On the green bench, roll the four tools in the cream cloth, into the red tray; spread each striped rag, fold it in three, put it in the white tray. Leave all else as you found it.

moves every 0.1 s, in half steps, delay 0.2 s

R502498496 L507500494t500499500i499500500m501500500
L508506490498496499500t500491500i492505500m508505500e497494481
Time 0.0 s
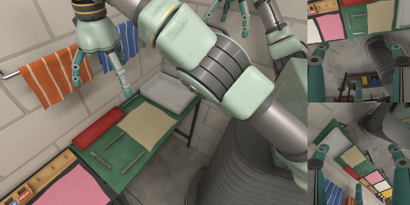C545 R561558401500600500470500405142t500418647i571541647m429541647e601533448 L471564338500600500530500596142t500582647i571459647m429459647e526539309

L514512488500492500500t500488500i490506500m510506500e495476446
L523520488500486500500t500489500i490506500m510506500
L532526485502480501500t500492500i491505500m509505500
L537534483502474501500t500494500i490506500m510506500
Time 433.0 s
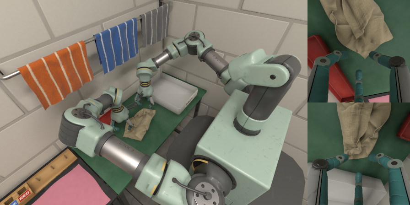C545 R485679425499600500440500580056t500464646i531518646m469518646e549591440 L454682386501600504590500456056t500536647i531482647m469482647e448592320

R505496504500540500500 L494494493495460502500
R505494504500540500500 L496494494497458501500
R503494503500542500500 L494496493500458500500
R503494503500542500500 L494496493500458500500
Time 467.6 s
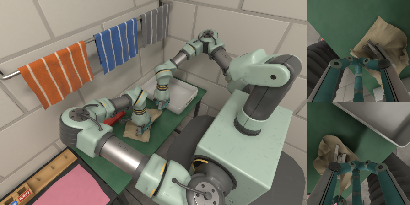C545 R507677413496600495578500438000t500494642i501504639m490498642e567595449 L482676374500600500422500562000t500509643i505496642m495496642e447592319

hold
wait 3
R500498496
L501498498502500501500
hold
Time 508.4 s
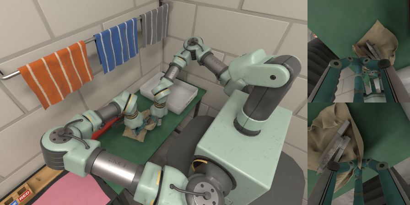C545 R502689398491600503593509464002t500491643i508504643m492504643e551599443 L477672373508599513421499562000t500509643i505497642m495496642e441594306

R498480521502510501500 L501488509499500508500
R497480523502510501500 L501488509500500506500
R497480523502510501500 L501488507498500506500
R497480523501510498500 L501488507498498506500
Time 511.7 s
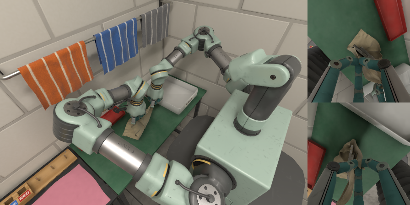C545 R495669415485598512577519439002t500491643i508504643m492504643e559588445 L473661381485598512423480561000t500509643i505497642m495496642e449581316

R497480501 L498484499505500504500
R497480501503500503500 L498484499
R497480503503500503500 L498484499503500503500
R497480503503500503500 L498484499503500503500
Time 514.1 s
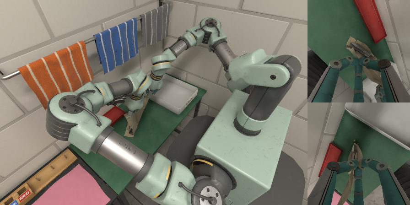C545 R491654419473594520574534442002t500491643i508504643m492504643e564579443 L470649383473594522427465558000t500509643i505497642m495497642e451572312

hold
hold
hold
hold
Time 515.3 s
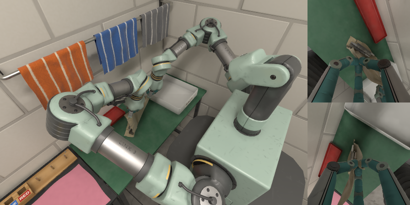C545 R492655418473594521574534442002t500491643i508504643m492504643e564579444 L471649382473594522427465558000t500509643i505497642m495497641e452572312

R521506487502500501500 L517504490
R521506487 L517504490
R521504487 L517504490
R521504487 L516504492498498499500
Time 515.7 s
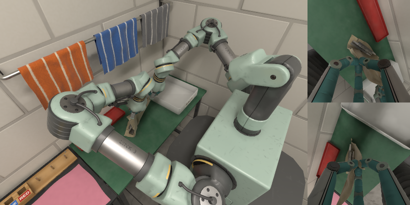C545 R495656417473594521574534442002t500491643i508504643m492504643e565580444 L473650381473594522427465558000t500509643i505497642m495497641e452573313

R521504487 L518502493
R521504487 L519502491
R521504487 L517500490
R523502488 L517500490
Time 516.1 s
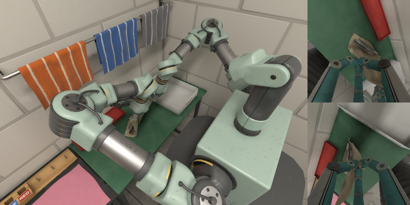C545 R498657415473594521574534442002t500491643i508504643m492504643e566580445 L476651380473594521426466558000t500509643i505497642m495497641e452573314

R523500488 L517500490
R523500486e502494496 L517500490
R521500487e503494499 L517500490
R521500485 L516498492
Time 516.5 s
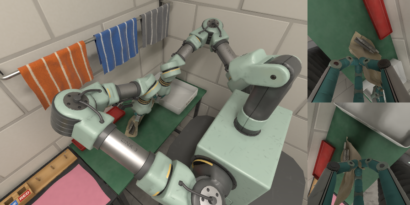C545 R501658413473594521574534442002t500491643i508504643m492504643e567580445 L479652378473594521426466558000t500509643i505497642m495497641e453573315

R521498487 L519496491
R523498488 L519496491
R523496488 L521496491
R525496487 L521496491
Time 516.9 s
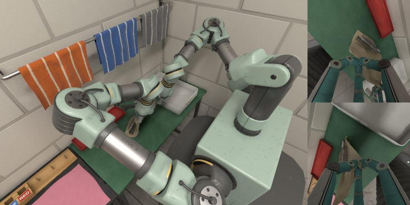C545 R505659411473594521574534442002t500491643i508504643m492504643e568580445 L482652377473594521426466558000t500509643i505497642m495497641e454572316

R526496485 L524494490
R528496486 L524494490e510492508
R528494486 L522492490
R530494486 L519492491
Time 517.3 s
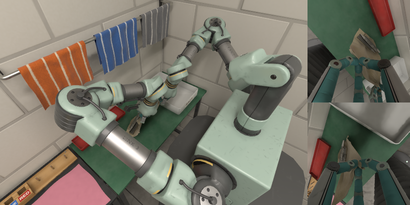C545 R509659409473594521574534442002t500491643i508504643m492504643e570579445 L485652376473594521426466558000t500509643i505497642m495497642e455571318

R527492487 L516490492
R524494489 L514490493
R517492490 L509490493
R513492490 L506490496
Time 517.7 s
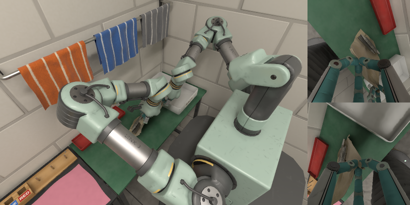C545 R513658408473594521574534442002t500491643i508504643m492504643e572579446 L488651375473594521426466558000t500509643i505497642m495497642e456570319

R508490492502502501500 L503488497502500501500
R505488493 L502484496
R503484497 L502482496503500503500
R502480496502500501500 L500480496
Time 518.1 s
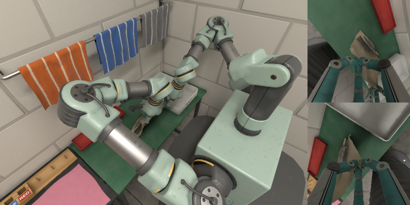C545 R515657406473594522573535442002t500491643i508504643m492504643e572578445 L489649375473594521426466558000t500509643i505497642m495497642e457569318

R501476498503500503500 L502478496
R501472498 L502478496
R498472499 L501476498502500501500
R497472501502500501500 L501478498
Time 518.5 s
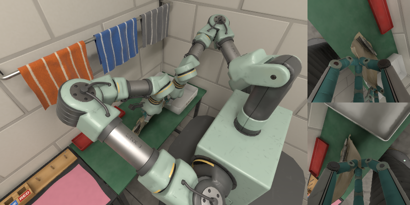C545 R515654407472593523573536442002t500491643i508504643m492504643e573576445 L489646375472593522426464558000t500509643i505497642m495497642e458566317

R497476501502500501500 L501480498501500503500
R498480499 L502484496501500503500
hold
R499492497
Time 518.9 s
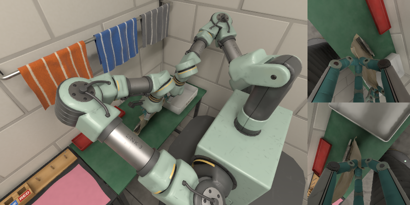C545 R515650407471593523573537443002t500491643i508504643m492504643e575574444 L489643375471593522427463557000t500509643i505497642m495497642e458564316

hold
R501496498
hold
hold
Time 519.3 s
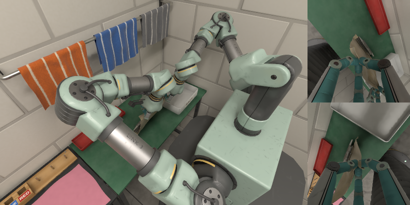C545 R514650407471593523573537443002t500491643i508504643m492504643e575574444 L489643375471593523427463557000t500509643i505497642m495497641e459564316

hold
R502496496
hold
hold
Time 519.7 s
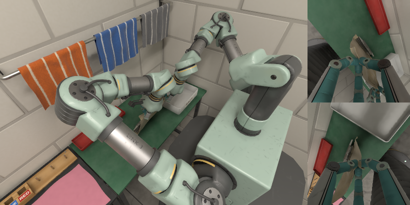C545 R515650407471593523573537443002t500491643i508504643m492504643e575574444 L489643375471593523427463557000t500509643i505497642m495497641e459564316

hold
L502496496
hold
hold
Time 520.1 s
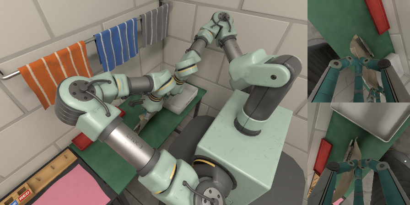C545 R515649407471593523573537443002t500491643i508504643m492504643e575574444 L489643375471593523427463557000t500509643i505497642m495497641e459564316

hold
hold
hold
hold
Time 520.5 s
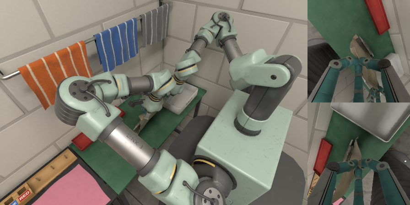C545 R515649407471593523573537443002t500491643i508504643m492504643e575574444 L489642375471593523427463557000t500509643i505497642m495497641e459564316

hold
hold
hold
hold
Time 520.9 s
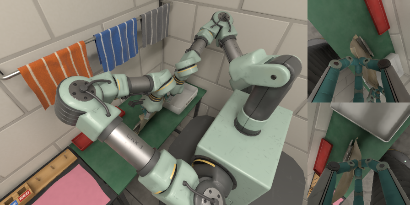C545 R515649407471593523573537443002t500491643i508504643m492504643e575574444 L489642375471593523427463557000t500509643i505497642m495497641e459564316

hold
hold
hold
hold
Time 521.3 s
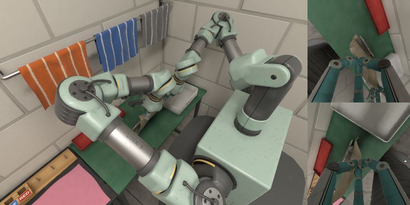C545 R515649407471593523573537443002t500491643i508504643m492504643e575574444 L489642375471593523427463557000t500509643i505497642m495497641e459564316

hold
hold
hold
hold
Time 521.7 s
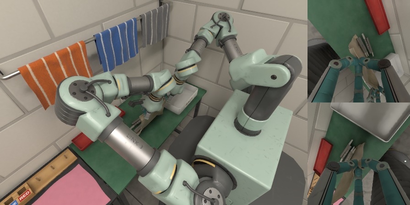C545 R515649407471593523573537443002t500491643i508504643m492504643e575573444 L489642375471593523427463557000t500509643i505497642m495497641e459564316

hold
hold
hold
hold
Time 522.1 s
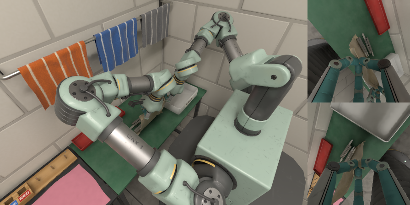C545 R515649407471593523573537443002t500491643i508504643m492504643e575573444 L489642375471593523427463557000t500509643i505497642m495497641e459564316

hold
R502494496 L502494496
R502490496 L502490496
R502484496 L500484496
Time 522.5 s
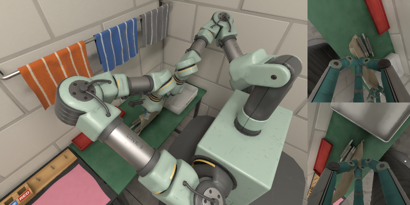C545 R515649407471593523573537443002t500491643i508504643m492504643e575573444 L489642375471593523427463557000t500509643i505497642m495497641e459564316

R502480496 L499480497
R500476496501500503500e509486495 L499478497
R500476496e509484495 L501476498
R500476496 L502476496
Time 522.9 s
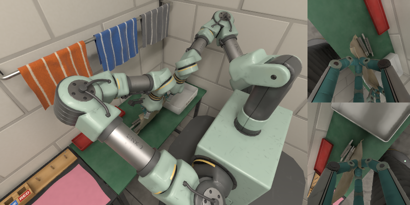C545 R515647407471593523573537443002t500491643i508504643m492504643e576572444 L489640374471593523427463557000t500509643i505497642m495497641e459563315

R500476496500500500500 L500476496
R500476496 L500476496
R500476496 L498478495502500501500
R500478496 L500478496
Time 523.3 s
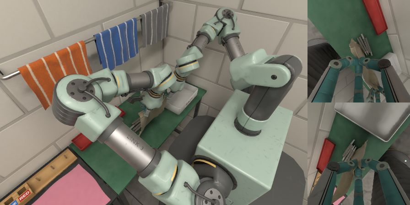C545 R515643407470592524572538443002t500491643i508504643m492504643e577569443 L489637374471593523427463557000t500509643i505497642m495497641e459561313

R500478496 L498480495
R498480495 L498480495
R496480494502500501500 L495482491502500501500
R493482491 L494482489
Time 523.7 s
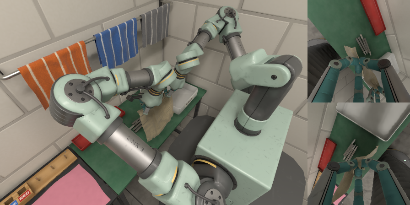C545 R514640406470592523573538443002t500491643i508504643m492504643e578568442 L488633374470593523427462557000t500509643i505497642m495497641e460559311

R492482488501500503500 L490482487
R490482487501500503500 L488482486501500503500
R489482485 L489484485
R487482484501500503500 L487486484501500503500
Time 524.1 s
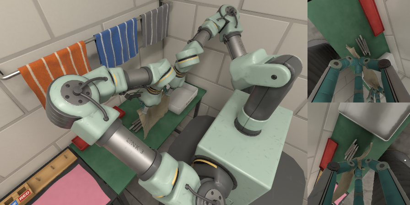C545 R513637405469592524572539443002t500491643i508504643m492504643e577566441 L487631373470592524427462557000t500509643i505497642m495497641e459558308

R485484483 L487486484
R485486483502500501500 L485486483502500501500
R487486484502500501500 L487488484
R490488487 L489490485502500501500
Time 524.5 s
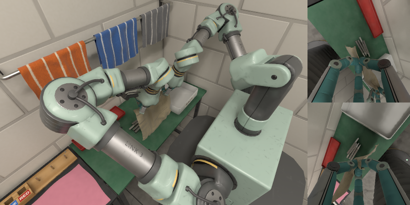C545 R511635403468592524572540443002t500491643i508504643m492504643e575564439 L485628370469592524428461557000t500509643i505497642m495497641e459557304

R493490491501500503500 L492492488501500503500
R496494494
hold
L501498498
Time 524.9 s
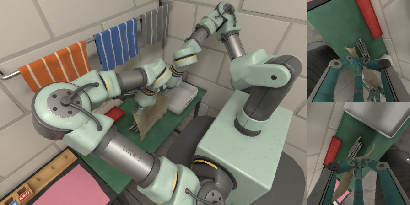C545 R509633401468591525572541443002t500491643i508504643m492504643e573563438 L483627368468591525428460556000t500509643i505497642m495497641e458556301

hold
hold
hold
hold
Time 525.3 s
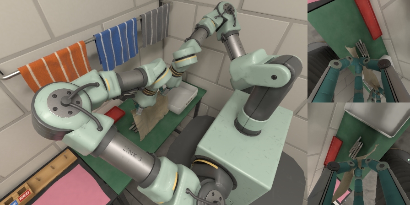C545 R509633401467591525571541443002t500491643i508504643m492504643e573563437 L482627368468591525428459556000t500509643i505497642m495497641e458556301

hold
hold
hold
hold
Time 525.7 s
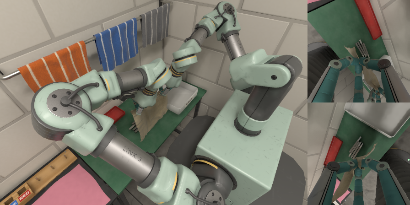C545 R509633401467591525571541443002t500491643i508504643m492504643e573563437 L482627368468591525428459556000t500509643i505497642m495497641e458556301

hold
hold
hold
hold
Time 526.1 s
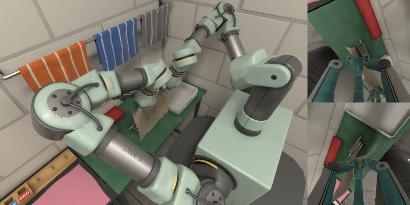C545 R509633401467591525571541443002t500491643i508504643m492504643e573563437 L482627368468591525428459556000t500509643i505497642m495497641e458556301

hold
hold
hold
hold
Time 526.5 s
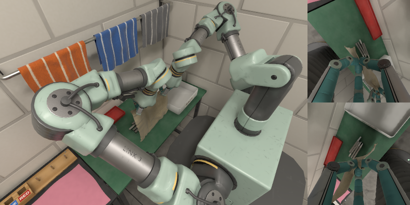C545 R509633401467591525571541443002t500491643i508504643m492504643e573563438 L482627368468591525428459556000t500509643i505497642m495497641e458556301

hold
hold
hold
hold
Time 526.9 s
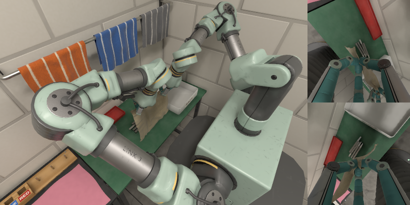C545 R509633401467591525571541443002t500491643i508504643m492504643e573563438 L482627368468591525428459556000t500509643i505497642m495497641e458556301

hold
hold
hold
hold
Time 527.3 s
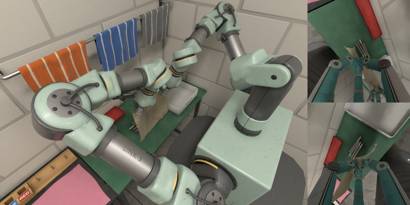C545 R509633401467591525571541443002t500491643i508504643m492504643e573563437 L482627368468591525428459556000t500509643i505497642m495497641e458556301

hold
hold
hold
R497498492 L497498492
